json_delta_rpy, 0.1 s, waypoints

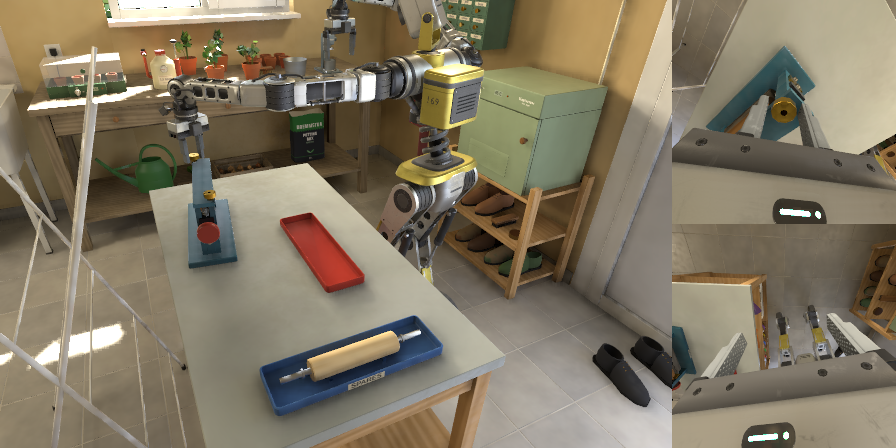R 436 31 412, 0 0 -100, 0 -100 0, 110. L 351 689 197, 0 0 -100, 20 -98 0, 42. Base. Camera -916 1178 720, 66 -55 -51, -64 -77 0

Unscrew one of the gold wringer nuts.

{"right": {"position": {"x": 0.1, "y": 1.2, "z": -0.1}}, "left": {"position": {"x": 0.1, "y": 0.2, "z": 0.0}, "rotation": {"roll": 0.0, "pitch": 0.0, "yaw": -27.5}}, "base": {"forward": 0.4, "left": 0.0, "turn_left": 0.0}}
